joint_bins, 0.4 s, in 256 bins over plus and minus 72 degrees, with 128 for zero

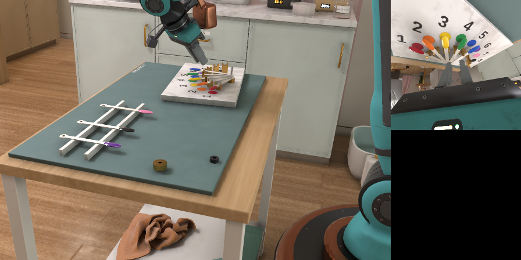R joints 12 8 111 -33 81 127, 595 -234 820, -37 -47 -81, 79 -61 0, 19. Camera 254 881 1138, 27 -87 -42, -95 -31 4

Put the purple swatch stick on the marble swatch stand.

122 123 134 121 115 112 44
